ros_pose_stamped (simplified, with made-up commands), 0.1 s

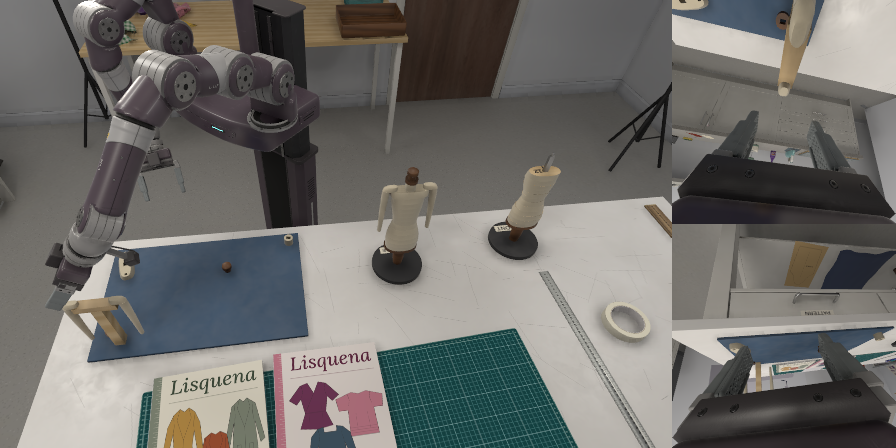R 291 -67 93, 34 58 -74, -86 51 0, 92. L 670 168 248, 45 -44 -77, 69 72 -1, 69. Base. Camera 733 902 975, -54 -41 -73, -61 79 1
right_pose: {position: {x: 0.2910, y: -0.0665, z: 0.0932}, orientation: {x: -0.463, y: 0.810, z: 0.179, w: 0.313}}
right_gripper: {position: 0.0922}
left_pose: {position: {x: 0.6702, y: 0.1677, z: 0.2483}, orientation: {x: 0.351, y: 0.874, z: -0.128, w: 0.312}}
left_gripper: {position: 0.0688}
base: {forward: 0.0000, left: 0.0000, turn_left: 0.000}

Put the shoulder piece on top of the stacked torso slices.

right_pose: {position: {x: 0.2905, y: -0.0661, z: 0.0934}, orientation: {x: -0.463, y: 0.810, z: 0.178, w: 0.312}}
left_pose: {position: {x: 0.6696, y: 0.1685, z: 0.2488}, orientation: {x: 0.351, y: 0.873, z: -0.129, w: 0.313}}
base: {forward: 0.0057, left: -0.0102, turn_left: -0.011}
